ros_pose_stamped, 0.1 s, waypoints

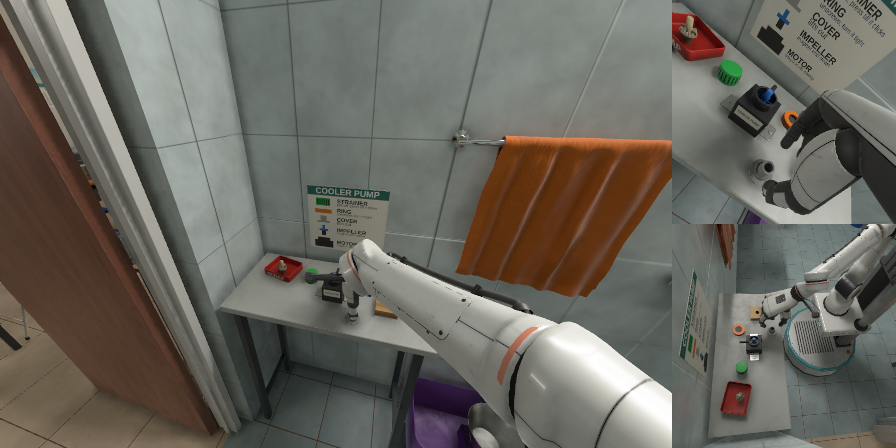R 510 205 73, 5 1 -100, 100 4 5, 35, tips 22 27 177, 21 106 178, 9 62 105, -14 57 94, -30 56 84. Camera 30 173 586, 87 16 -46, 18 -98 0
pose: {position: {x: 0.5098, y: 0.2054, z: 0.0729}, orientation: {x: 0.693, y: 0.721, z: 0.018, w: 0.014}}
gripper: {position: 0.0351}
thumb: {thumb_x: 0.0217, thumb_y: 0.0273, thumb_z: 0.1768}
index: {index_x: 0.0213, index_y: 0.1055, index_z: 0.1782}
middle: {middle_x: 0.0088, middle_y: 0.0619, middle_z: 0.1051}
ring: {ring_x: -0.0139, ring_y: 0.0573, ring_z: 0.0938}
little: {little_x: -0.0302, little_y: 0.0563, little_z: 0.0836}

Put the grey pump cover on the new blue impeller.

pose: {position: {x: 0.5099, y: 0.2051, z: 0.0697}, orientation: {x: 0.693, y: 0.720, z: 0.016, w: 0.014}}
gripper: {position: 0.0355}
thumb: {thumb_x: 0.0218, thumb_y: 0.0274, thumb_z: 0.1768}
index: {index_x: 0.0210, index_y: 0.1051, index_z: 0.1781}
middle: {middle_x: 0.0087, middle_y: 0.0620, middle_z: 0.1056}
ring: {ring_x: -0.0139, ring_y: 0.0573, ring_z: 0.0939}
little: {little_x: -0.0304, little_y: 0.0554, little_z: 0.0841}
